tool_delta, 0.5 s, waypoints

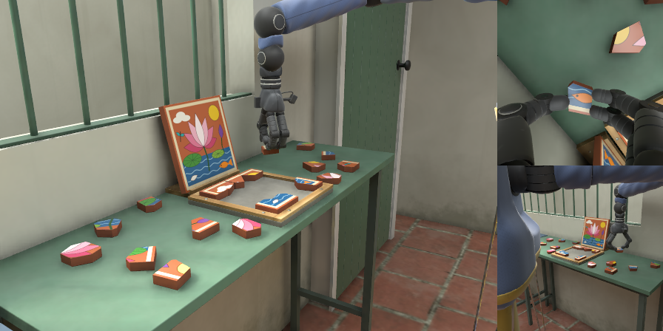R 59 328 1302, -1 100 0, 32 0 -95, 33, tips 0 -28 159, 15 27 160, -15 26 160. Base. Camera 1189, -1 28 96, 100 2 0

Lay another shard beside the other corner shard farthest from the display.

R489609497499500395485t500507497i500495498m500494498 B500500500
